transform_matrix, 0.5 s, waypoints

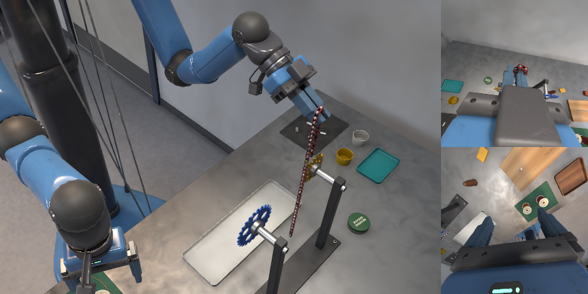R 679 -215 295, 2 0 -100, -38 -92 -1, 94. L 713 270 439, 86 10 -50, 12 -99 0, 8. Camera 1093 -289 1032, -54 43 -73, 63 78 0
right matrix: 0.924 -0.381 0.020 0.679 -0.381 -0.925 0.000 -0.215 0.018 -0.007 -1.000 0.295; gripper: 0.094
left matrix: 0.501 0.116 0.858 0.713 0.055 -0.993 0.102 0.270 0.864 -0.004 -0.504 0.439; gripper: 0.008

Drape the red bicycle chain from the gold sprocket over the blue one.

right matrix: 0.924 -0.381 0.021 0.678 -0.381 -0.925 0.000 -0.214 0.019 -0.008 -1.000 0.295
left matrix: 0.496 0.116 0.861 0.706 0.060 -0.993 0.099 0.168 0.866 0.002 -0.499 0.444
